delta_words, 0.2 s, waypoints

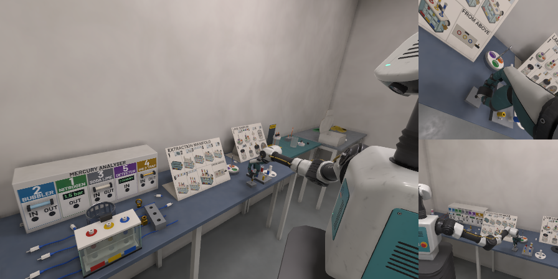R 330 599 1109, 0 100 1, -61 0 79, 15, tips 15 31 124, 24 60 126, 7 62 125, -10 42 56, -22 41 51. Base. Camera 685, 2 33 95, 100 -7 0

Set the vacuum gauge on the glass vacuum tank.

R left 3 up 5 near 2 tipaway 0 close 14t503522492i498487496m499490496r499500500l501500501 B500500500
